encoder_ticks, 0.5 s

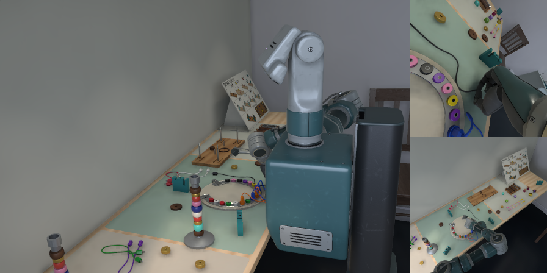R joints 74 106 -101 112 49 -83 108, 250 -594 7, -16 1 -99, -8 -100 0, 0, tips 17 40 107, 19 52 109, 7 44 67, -10 42 60, -22 40 55. Torso joints 626. Base. Camera -61 842 699, 35 -88 -32, -93 -35 -6
2893,3259,902,3318,2603,1108,3276,0,17,40,107,19,52,109,7,44,67,-10,42,60,-22,40,55,626,0,0,2048

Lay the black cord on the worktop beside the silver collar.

2889,3245,895,3300,2603,1120,3279,0,18,44,105,20,48,106,6,44,67,-10,41,60,-21,40,55,626,0,0,2048
